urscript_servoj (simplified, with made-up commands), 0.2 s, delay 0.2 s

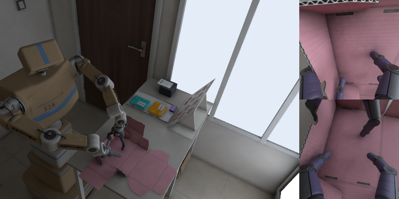R joints 85 1 -87 40 -65 21 125, 501 -3 34, -3 57 -82, 100 8 2, 85, tips 0 -51 146, 0 50 147. L joints 97 -12 -122 38 -71 35 -40, 477 73 22, -8 -9 -99, 99 -7 -8, 96, tips 0 58 146, 0 -55 147. Torso joints 420. Base. Camera 1019 -741 1297, -29 69 -66, 88 47 10
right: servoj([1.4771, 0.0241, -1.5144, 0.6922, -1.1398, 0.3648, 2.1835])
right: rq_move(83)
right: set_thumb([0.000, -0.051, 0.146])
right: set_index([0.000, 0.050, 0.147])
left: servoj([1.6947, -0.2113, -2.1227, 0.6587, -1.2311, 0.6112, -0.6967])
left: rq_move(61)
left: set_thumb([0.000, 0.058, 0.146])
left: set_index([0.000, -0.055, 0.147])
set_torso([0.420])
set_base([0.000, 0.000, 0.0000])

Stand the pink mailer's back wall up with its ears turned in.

right: servoj([1.4279, 0.2800, -1.2876, 1.0623, -1.0669, 0.1961, 2.3945])
right: rq_move(130)
right: set_thumb([0.000, -0.043, 0.146])
right: set_index([0.000, 0.033, 0.147])
left: servoj([1.6777, -0.2157, -2.1402, 0.6438, -1.2172, 0.6197, -0.7041])
left: rq_move(62)
left: set_thumb([0.000, 0.060, 0.146])
left: set_index([0.000, -0.052, 0.148])
